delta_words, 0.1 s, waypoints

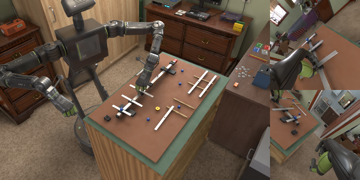R -382 914 757, 0 100 1, 89 0 -46, 15, tips 18 26 107, 17 68 107, 6 43 74, -10 40 66, -21 39 60. L 15 986 1007, 3 100 -1, 62 0 78, 9, tips 15 -35 124, 24 -59 125, 7 -59 125, -10 -42 56, -22 -42 51. Base. Camera 1926, -2 70 72, 100 3 0

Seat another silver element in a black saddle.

R right 0 open 1t500500501i500500500m500500500r500500499l501500500 L right 0 close 9t500499500i500501500m500500500r500500500l500500500 B500500500
